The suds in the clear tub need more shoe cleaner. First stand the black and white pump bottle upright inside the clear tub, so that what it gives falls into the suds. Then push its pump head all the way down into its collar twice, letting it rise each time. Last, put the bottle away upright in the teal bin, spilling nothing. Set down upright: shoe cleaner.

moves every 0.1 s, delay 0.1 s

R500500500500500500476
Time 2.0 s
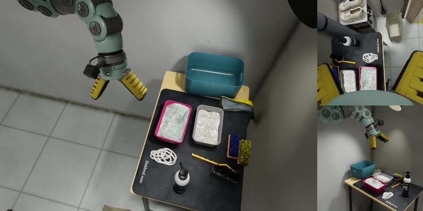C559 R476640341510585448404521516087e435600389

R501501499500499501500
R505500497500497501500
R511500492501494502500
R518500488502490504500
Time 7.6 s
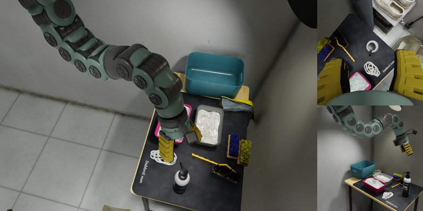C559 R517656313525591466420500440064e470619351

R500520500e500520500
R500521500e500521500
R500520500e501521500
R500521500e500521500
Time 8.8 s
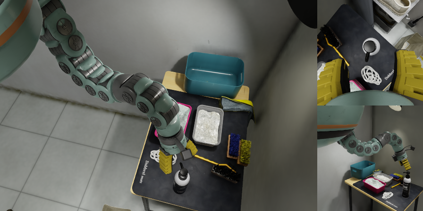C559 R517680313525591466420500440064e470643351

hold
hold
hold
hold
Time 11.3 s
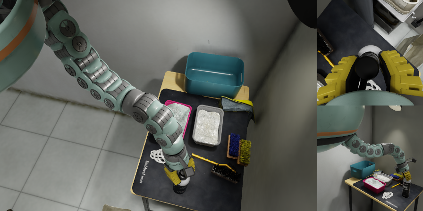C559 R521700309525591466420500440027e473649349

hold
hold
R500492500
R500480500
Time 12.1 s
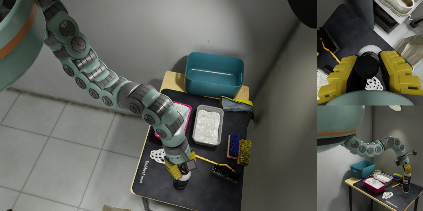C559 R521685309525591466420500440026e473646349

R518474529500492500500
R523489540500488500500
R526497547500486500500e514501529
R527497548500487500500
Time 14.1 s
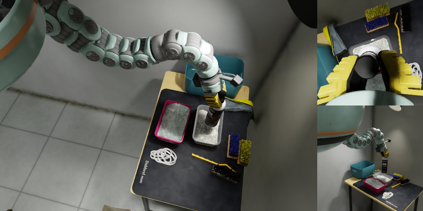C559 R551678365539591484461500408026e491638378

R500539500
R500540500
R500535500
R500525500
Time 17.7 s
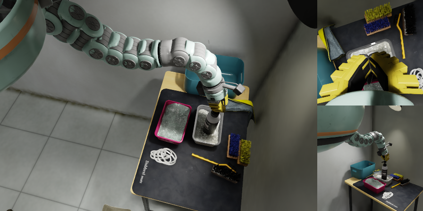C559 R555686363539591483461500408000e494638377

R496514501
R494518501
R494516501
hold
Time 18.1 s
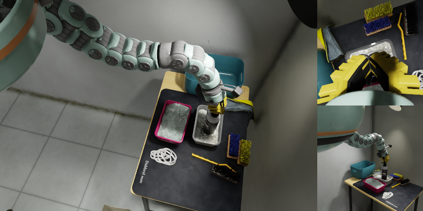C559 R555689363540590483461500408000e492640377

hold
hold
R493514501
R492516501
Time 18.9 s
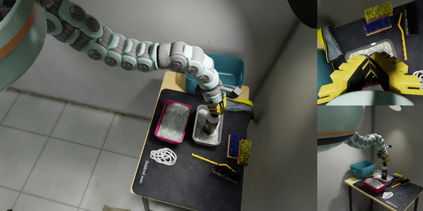C559 R555689363541590483461500408000e492641377

R491518502
R490518502
hold
hold
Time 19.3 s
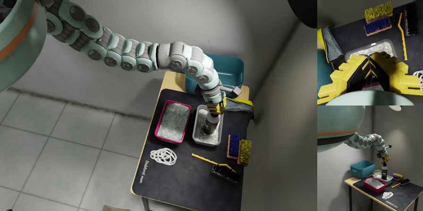C559 R555689363541589483461500408000e491642377

R493512501
R496506501
R499498500
R501494500
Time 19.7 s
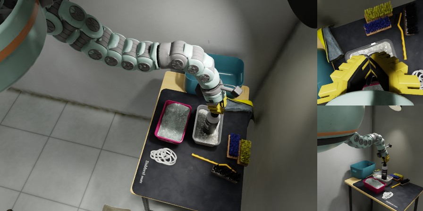C559 R555688363540590483461500408000e492641377

R501494500
R501495500
hold
hold
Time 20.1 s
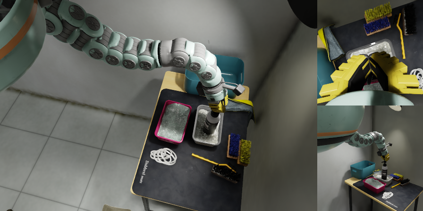C559 R555685363539591483461500408000e494638377

hold
R499505500
R497511501
R495514501
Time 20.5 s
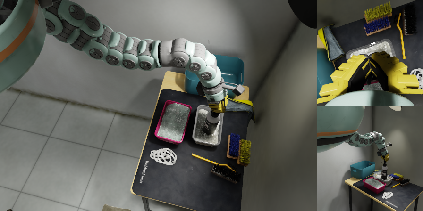C559 R555687363539591483461500408000e494638377

R494516501
R492520501
R491521502
R490520502
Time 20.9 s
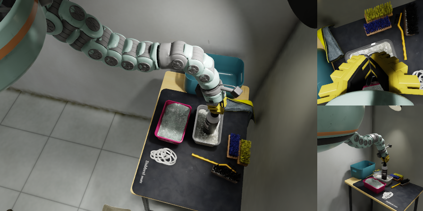C559 R555689363541590483461500408000e492641377

hold
hold
hold
R493512501
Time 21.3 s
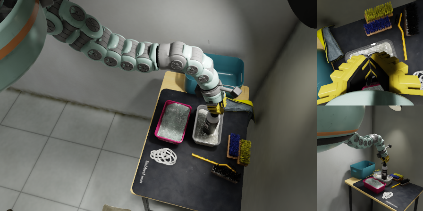C559 R555689363541589483461500408000e491642377

R495505501
R499498500
R501494500
R501493500
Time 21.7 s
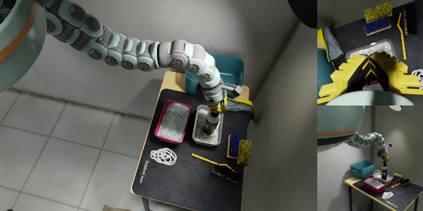C559 R555687363540590483461500408000e493640377

R501492500
R501493500
hold
R499500500
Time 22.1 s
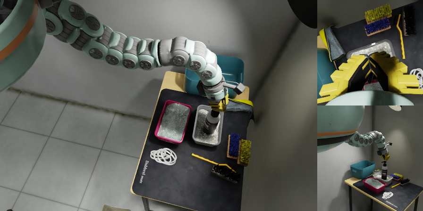C559 R555684363539591484461500408000e494638377

hold
R499500500500500500540
R496501501500500500540
R493501503500500500540
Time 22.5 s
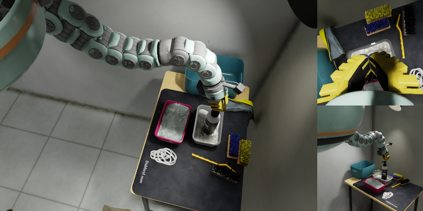C559 R555684363539591483461500408000e494638377

R491501504500500500540
R492499504500500500540
R492500504500500500540
R492502504500500500533
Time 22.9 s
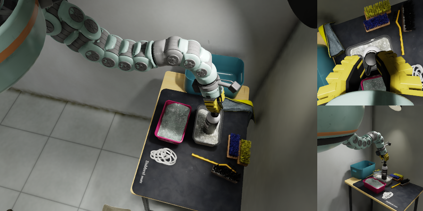C559 R551684365539591484461500408024e490641378

R492506504
R493510503
R497516501
R501520499
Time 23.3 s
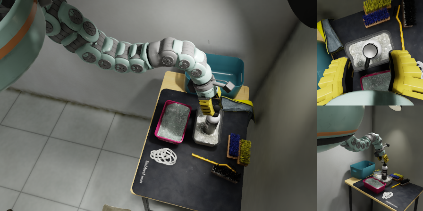C559 R548688366539590483461500408054e487644379

R505522498
R508519497
R508518497
R506515497
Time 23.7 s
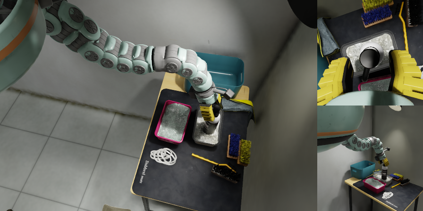C559 R551696365539591483461500408054e489645378

R503509498
hold
hold
hold
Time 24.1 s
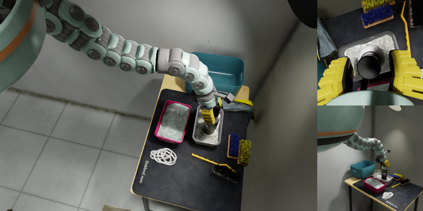C559 R551699365539591484461500408054e491644378

hold
R501500500
R501500500500500500460
R500500500500500500460
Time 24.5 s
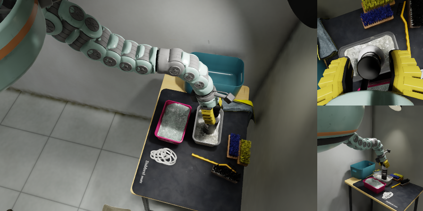C559 R552699365539591484461500408054e491644378

R500500500500500500460
hold
hold
R500500500500500500460
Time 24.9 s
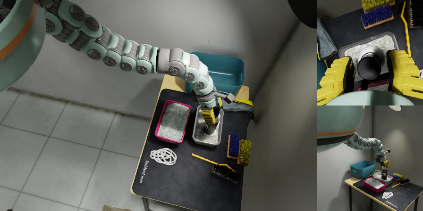C559 R552699365539591484461500408045e491644378

R500500500500500500460
hold
hold
R499501500
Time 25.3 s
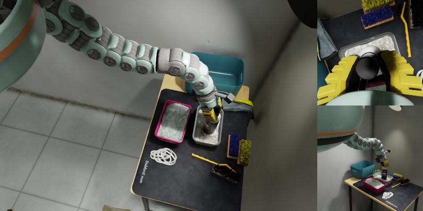C559 R552699365539590483461500408027e491644378

R499501500
hold
hold
R500492500
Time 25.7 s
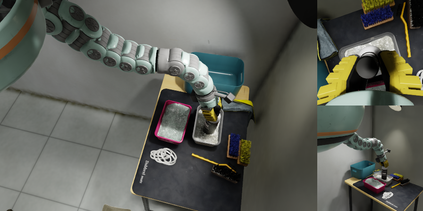C559 R552699365540590483461500408026e491644378

R500482500
R501467500
R501458500
R501453500
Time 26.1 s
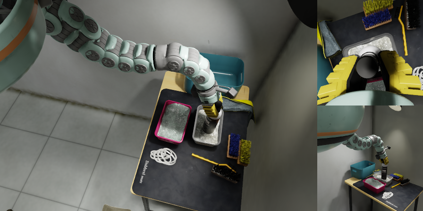C559 R551687365539591484461500408025e490642378

R501452500e506481503
R500453505e507479507
R500456512500499500500e508479510
R501468527500495500500
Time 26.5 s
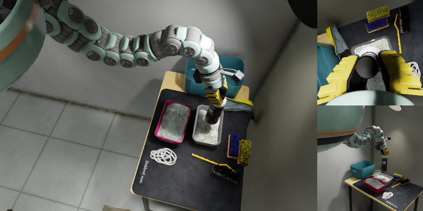C559 R551668367540590484462500407025e492634380

R500482540500490500500
R499493550500488500500
R498498552500489501500
R498500552500489501500
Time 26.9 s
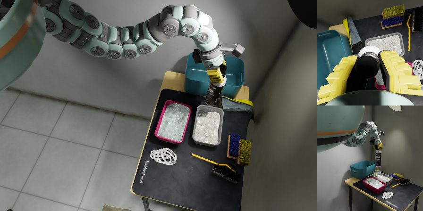C559 R551664386541591490476500403025e492632391

R499500552500489500500
R499501551500489500500
R499500551500489500500
R499499549501490499500
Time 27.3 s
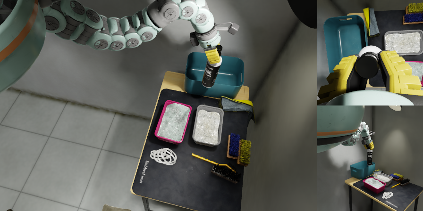C559 R550664405542591495490499400025e491632400

R499499544501491499500
R499500533500493500500
R499500522500495500500
R499499511
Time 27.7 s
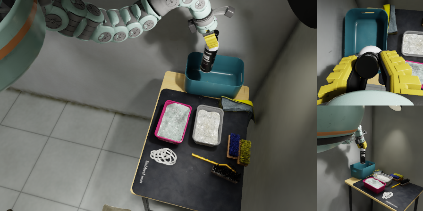C559 R550664422542591501502500400025e491630409

hold
hold
hold
hold
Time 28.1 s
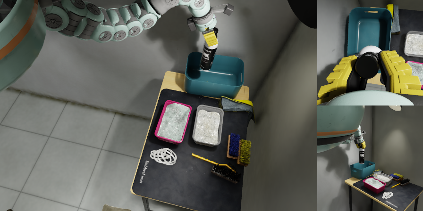C559 R549664423542591502503500400025e490630411

hold
R501510500
R501522500
R500535499
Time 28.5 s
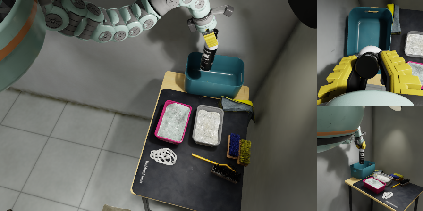C559 R550669423542591502503500400025e490632410

R499542499
R499547500
R499547500
R499543499
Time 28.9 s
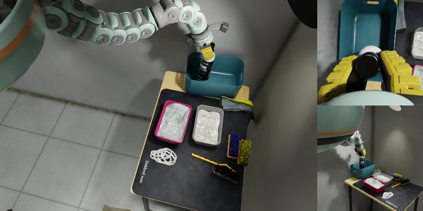C559 R550687424542591502503500400025e489639409

R499538499
R500528499
R500518500
R500508500
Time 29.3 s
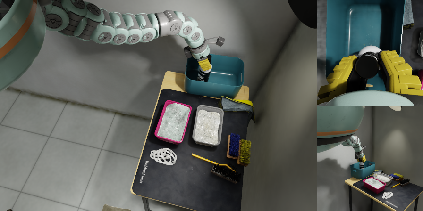C559 R550699423543590501503500400026e490641408

R498505500
hold
hold
hold
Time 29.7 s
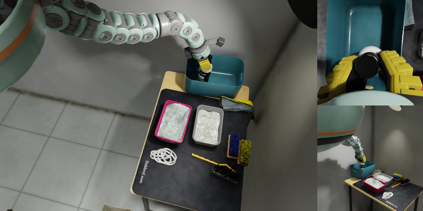C559 R550699423543590502503500400026e490641408

R498504500500500501540
R498504500500500501540
R498504499500500501540
R497502499500500501540
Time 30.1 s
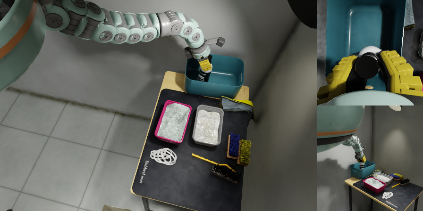C559 R550700423543590502503500400030e490641409

R496494500500500500540
R494485501500500500534
R491478500
R491474499
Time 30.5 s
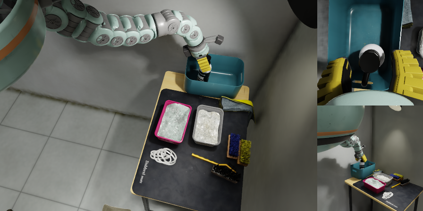C559 R548696423542591502503500400062e488642408

R492469499
R494465500
R496463500
R498464500
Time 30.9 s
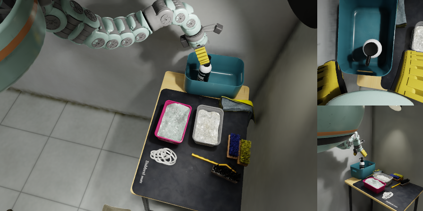C559 R545680423543590502503501400076e484640410

R499471499e502485507
R499480500
R499490500
hold
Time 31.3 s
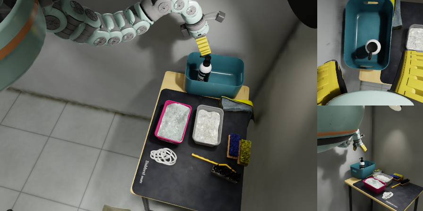C559 R544670423542591502504500400076e485636412

hold
hold
hold
hold
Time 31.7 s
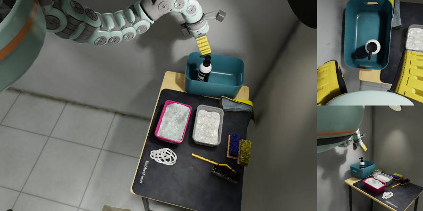C559 R544671423542591502503500400076e485636412

hold
hold
hold
hold
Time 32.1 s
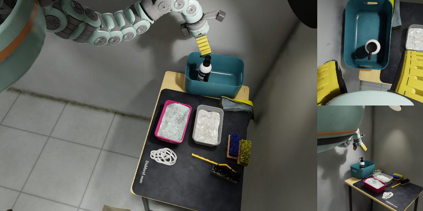C559 R544671423542591501503500400076e485636412

hold
hold
hold
hold
